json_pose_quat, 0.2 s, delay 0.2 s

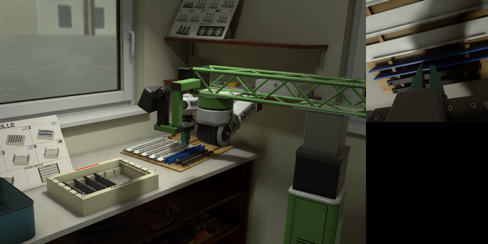R 666 -332 86, -1 1 -100, -13 -99 0, 14. Base. Camera -322 1280 678, 51 -82 -25, -84 -54 3
{"arm": {"position": [0.666, -0.332, 0.086], "rotation": [0.002, -0.998, 0.063, 0.004], "gripper": 0.014}, "base": [0.000, 0.000, 0.000]}

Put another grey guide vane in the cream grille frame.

{"arm": {"position": [0.652, -0.431, 0.076], "rotation": [-0.002, -0.998, 0.058, 0.005]}}
